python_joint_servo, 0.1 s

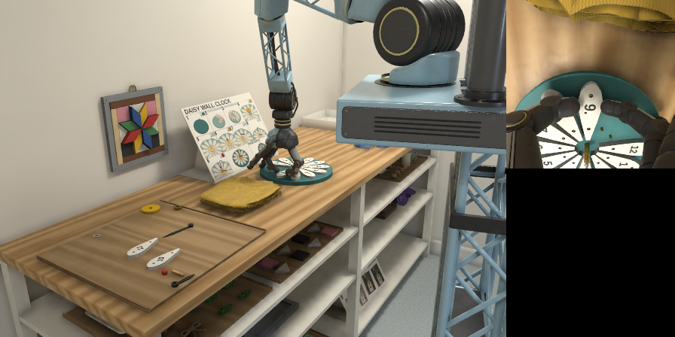R joints 30 66 -21 97 52 26 -75, 519 -480 29, 2 -1 -100, 97 -22 2, 27, tips 0 -27 158, 30 124 158, 0 24 161, -30 111 168. Torso joints 744. Base. Camera 4 1023 583, 37 -87 -32, -93 -38 -3
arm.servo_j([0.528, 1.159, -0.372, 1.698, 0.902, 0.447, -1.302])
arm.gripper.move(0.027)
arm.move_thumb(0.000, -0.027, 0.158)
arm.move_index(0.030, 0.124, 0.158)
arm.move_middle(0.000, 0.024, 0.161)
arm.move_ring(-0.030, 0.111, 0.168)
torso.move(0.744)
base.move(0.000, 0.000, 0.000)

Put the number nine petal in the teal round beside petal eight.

arm.servo_j([0.532, 1.158, -0.368, 1.699, 0.905, 0.443, -1.306])
arm.gripper.move(0.029)
arm.move_thumb(0.000, -0.028, 0.158)
arm.move_index(0.030, 0.122, 0.158)
arm.move_middle(0.000, 0.025, 0.160)
arm.move_ring(-0.030, 0.111, 0.169)
